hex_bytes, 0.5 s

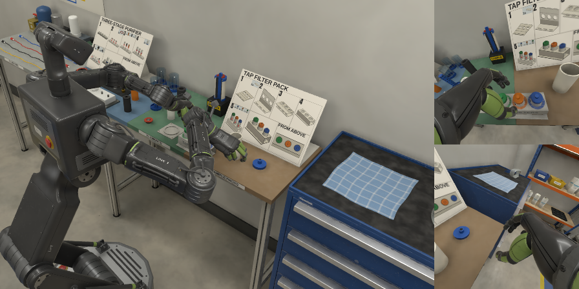R 103 947 1200, 28 93 23, 84 -13 -52, 56, tips 15 11 125, 24 82 125, 7 82 125, -10 40 66, -22 39 59. L -69 962 1430, 35 93 -8, -32 4 -95, 55, tips 15 -12 124, 24 -82 125, 6 -82 126, -10 -41 66, -21 -39 59. Base. Camera 1945, 2 60 80, 100 -4 0

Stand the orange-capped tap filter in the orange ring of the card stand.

8017FC7FD8008008006AA8008008008008008008008008008008008008008008004279875C98038077C56CA800800800800800800800800800800800800800800800800800800
